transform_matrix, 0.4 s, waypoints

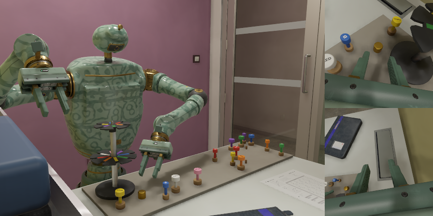R 643 -389 339, 70 5 -71, 9 -100 1, 40. L 583 -87 73, 43 -65 -63, -83 -55 1, 40. Base. Camera 1327 -560 458, -80 58 -18, 59 81 -1
right matrix: 0.707 0.086 0.701 0.643 0.069 -0.996 0.053 -0.389 0.703 0.011 -0.711 0.339; gripper: 0.040
left matrix: 0.349 -0.835 0.426 0.583 -0.521 -0.551 -0.652 -0.087 0.779 0.005 -0.627 0.073; gripper: 0.040
base: 0.000 0.000 0.000

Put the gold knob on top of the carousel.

right matrix: 0.707 0.087 0.702 0.643 0.069 -0.996 0.054 -0.389 0.704 0.011 -0.711 0.339
left matrix: 0.346 -0.826 0.445 0.616 -0.514 -0.563 -0.647 -0.132 0.785 -0.004 -0.619 0.032
